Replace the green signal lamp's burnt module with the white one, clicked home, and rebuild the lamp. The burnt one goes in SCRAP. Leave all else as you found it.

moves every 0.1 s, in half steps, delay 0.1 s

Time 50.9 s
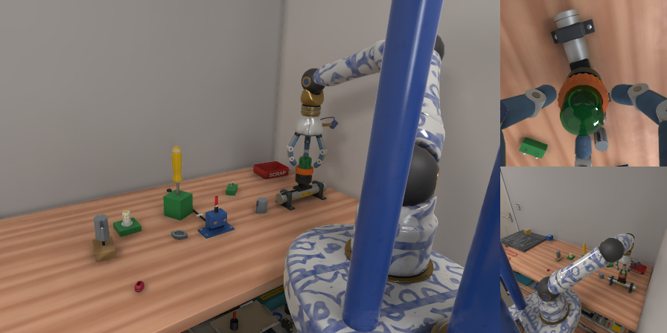C519 R551589523500600500484500401063t500461646i534520647m466519647e599501462

R500500500500498500500t500502500i498498500m503499500
R500500500500496500500t500508500i493496500m508496500
Rt500511500i490494500m511494500
Rt500511500i490494500m511494500
R500500500t500511500i490494500m510494500
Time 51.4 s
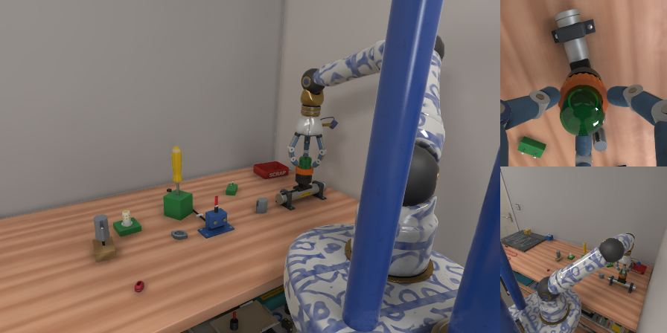C519 R551589523500600500486500401049t500468646i528516647m472516647e599501462

Rt500503499i495497498m505497498
Rt500509496i487492493m514492493
Rt500517492i477487487m523486487
Rt500521491i474486486m526485485
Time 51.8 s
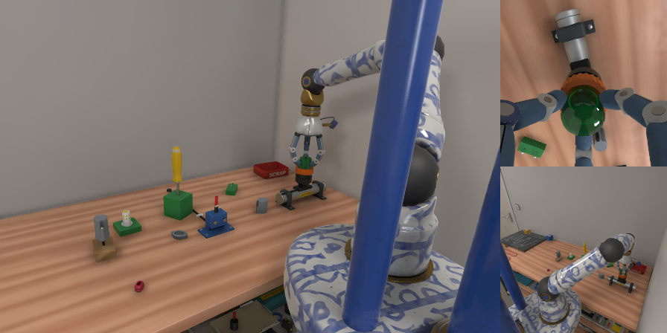C519 R551589523500600500486500401037t500473646i523513646m478513646e599501462

R500500500t500520491i475487486
hold
hold
R500492500
